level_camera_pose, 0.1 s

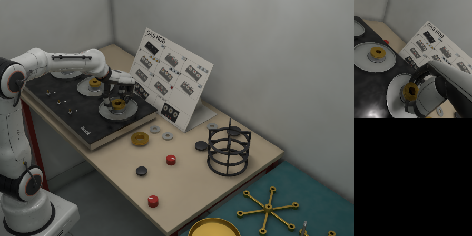R -240 1093 1524, -1 100 -1, 61 2 79, 55, tips 22 29 176, 34 105 178, 9 105 178, -15 60 80, -31 60 73. Base. Camera 1187, 0 61 79, 100 0 0
R440773631499600499561502579055t500500500i500500500m500500500r500500500l500500500 B500500500

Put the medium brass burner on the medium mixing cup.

R440774631499600499561502579041t500501500i500499500m500499500l501500500
